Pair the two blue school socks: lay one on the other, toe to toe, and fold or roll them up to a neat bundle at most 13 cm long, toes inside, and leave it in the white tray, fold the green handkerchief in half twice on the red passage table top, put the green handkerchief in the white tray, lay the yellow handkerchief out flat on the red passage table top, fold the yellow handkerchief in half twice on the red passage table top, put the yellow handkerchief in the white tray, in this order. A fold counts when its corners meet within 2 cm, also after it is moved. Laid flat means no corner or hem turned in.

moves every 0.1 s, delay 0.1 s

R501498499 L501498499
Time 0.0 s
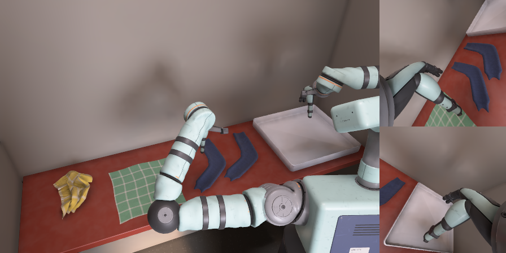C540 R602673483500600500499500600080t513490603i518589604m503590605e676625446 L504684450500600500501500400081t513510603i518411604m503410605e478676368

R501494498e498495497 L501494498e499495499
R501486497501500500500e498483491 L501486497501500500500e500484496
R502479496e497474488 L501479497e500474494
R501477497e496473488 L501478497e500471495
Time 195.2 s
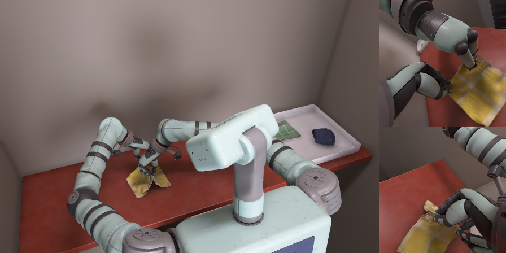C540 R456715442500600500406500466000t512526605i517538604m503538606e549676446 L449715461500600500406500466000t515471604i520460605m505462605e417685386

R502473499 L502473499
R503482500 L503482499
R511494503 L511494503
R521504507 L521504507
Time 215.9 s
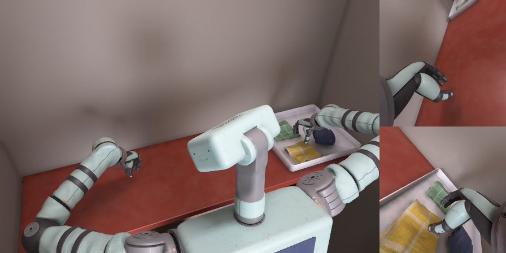C540 R610715494500600500465500594054t513506604i517572606m503573606e645645409 L442713441500600500459500409022t513478604i518444606m503444605e399682356

R492472489
R495483493
R498493497
hold
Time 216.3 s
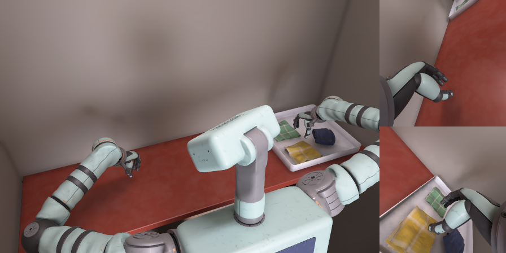C540 R607708491500600500465500594054t513506604i517572606m503573606e646642406 L442713441500600500459500409022t513478604i518444606m503444605e399682356

hold
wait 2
R498498498
hold
R499498499
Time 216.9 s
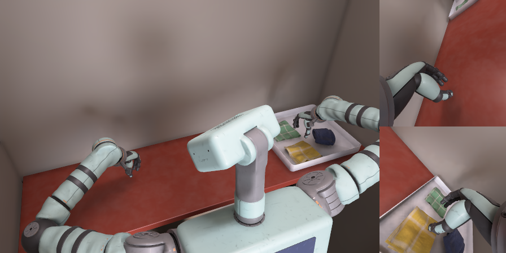C540 R607708491500600500465500593054t513506604i517572606m503573606e646642406 L442713441500600500459500409022t513478604i518444606m503444605e399682356

hold
hold
hold
hold
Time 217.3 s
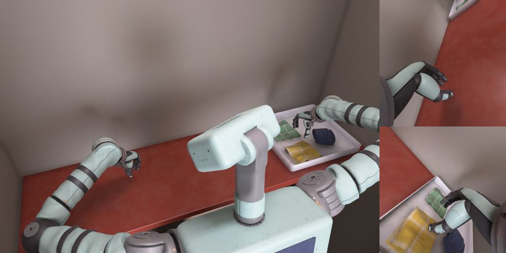C540 R607708491500600500465500593054t513506604i517572606m503573606e646642406 L442713441500600500459500409022t513478604i518444606m503444605e399682356

hold
hold
hold
hold
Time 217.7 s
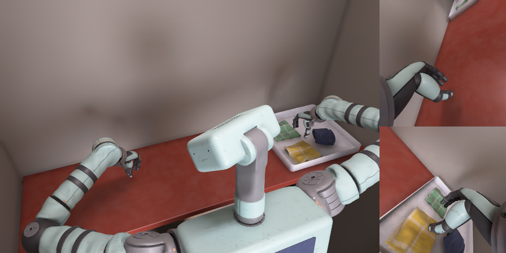C540 R607708491500600500465500593054t513506604i517572606m503573606e646642406 L442713441500600500459500409022t513478604i518444606m503444605e399682356

done
